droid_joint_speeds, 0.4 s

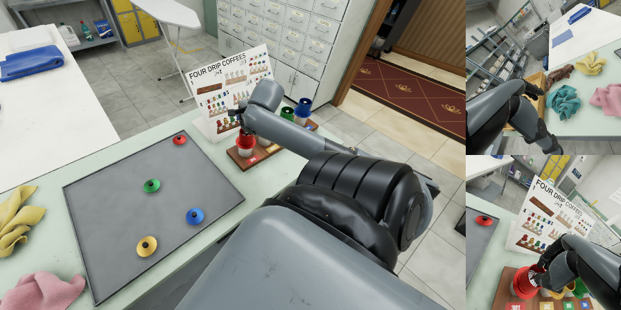R joints -31 48 19 131 24 -75 53, 396 -511 170, 3 -2 -100, 76 -65 4, 13, tips 17 31 123, 24 56 124, 6 63 124, -14 43 57. L joints -13 64 41 131 67 -94 28, 429 466 364, 0 0 -100, -98 -19 0, 96, tips 17 13 122, 29 -106 123, 6 -107 125, -18 -107 121. Torso joints 770. Base. Head -52 50. Camera 97 -60 659, 39 -50 -77, -79 -62 0

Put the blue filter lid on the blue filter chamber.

[-0.07, 0.09, 0.16, 0.25, 0.35, 0.03, -0.35, 0.73, 0.000, 0.000, 0.000, 0.000, 0.004, 0.000, 0.000, 0.000, 0.000, 0.001, -0.004, 0.012, 0.00, 0.00, 0.00, 0.00, 0.00, 0.00, 0.00, 0.00, 0.000, 0.000, 0.000, 0.000, 0.000, 0.000, 0.000, 0.000, 0.000, 0.000, 0.000, 0.000, -0.002, 0.000, 0.000, 0.000, 0.00, 0.00]
